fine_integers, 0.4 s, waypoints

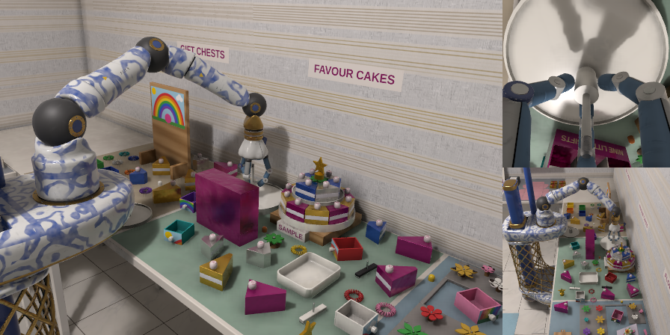R 604 -84 840, 0 0 -100, -12 -99 0, 30, tips 0 -24 146, 20 12 145, -19 11 145. Base. Camera -324 -982 1391, 67 65 -36, 70 -71 2
60390,-8412,84006,31316,-1825,-41,3003,0,-2354,14556,1994,1212,14544,-1902,1140,14533,0,0,0

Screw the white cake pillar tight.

60386,-8304,84048,28854,12453,-48,3608,0,-2598,14656,2226,1328,14643,-2322,1296,14629,46,26,3
